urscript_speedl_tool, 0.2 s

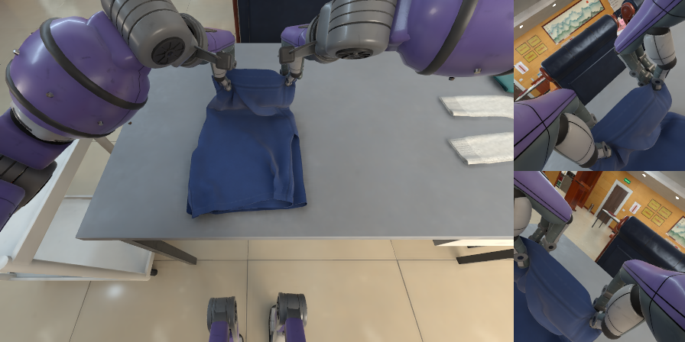R 67 285 399, -5 98 20, -25 -20 95, 0, tips 16 39 124, 22 51 126, 3 48 126, -13 47 121. L -62 285 386, 6 98 19, -29 20 -93, 0, tips 17 -36 124, 22 -52 126, 4 -49 127, -13 -47 122. Base. Head 0 60. Camera 1191, 0 87 50, 100 0 0

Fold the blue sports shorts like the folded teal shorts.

speedl(in_tool([0.000, 0.000, 0.000, 0.00, 0.00, 0.00]), a=5) # right
rq_move(255) # right
set_thumb([0.000, 0.000, 0.000]) # right
set_index([0.000, 0.000, 0.000]) # right
set_middle([0.000, 0.000, 0.000]) # right
set_ring([0.000, 0.000, 0.000]) # right
speedl(in_tool([0.000, 0.000, 0.000, 0.00, 0.00, 0.00]), a=5) # left
rq_move(255) # left
set_thumb([0.000, 0.000, 0.000]) # left
set_index([0.000, 0.000, 0.000]) # left
set_middle([0.000, 0.000, 0.000]) # left
set_ring([0.000, 0.000, 0.000]) # left
set_base([-0.258, -0.013, -0.01])
set_head([0.00, 0.00])
